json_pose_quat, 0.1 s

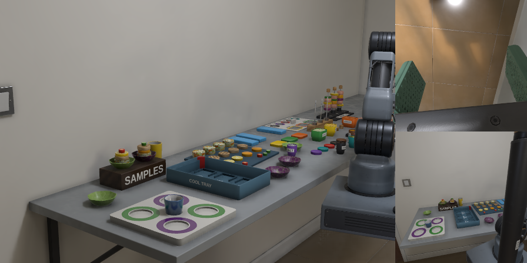R 70 -424 190, 1 29 -96, 100 0 1, 94. Base. Camera -39 1676 609, 37 -90 -23, -92 -38 1
{"arm": {"position": [0.070, -0.424, 0.190], "rotation": [0.102, -0.698, -0.700, -0.109], "gripper": 0.094}, "base": [0.000, 0.000, 0.000]}

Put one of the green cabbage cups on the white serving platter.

{"arm": {"position": [0.071, -0.424, 0.190]}, "base": [0.002, 0.000, 0.035]}
